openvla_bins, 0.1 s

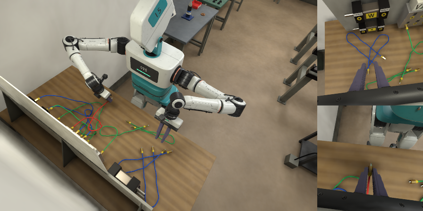R -347 -41 1228, 10 34 93, 80 54 -28, 15. L 8 174 926, -29 76 58, -82 -51 26, 26. Base. Camera 1095, 9 -57 -82

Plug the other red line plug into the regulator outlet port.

116 122 121 127 142 148 0 128 128 128 128 128 128 51 128 128 128
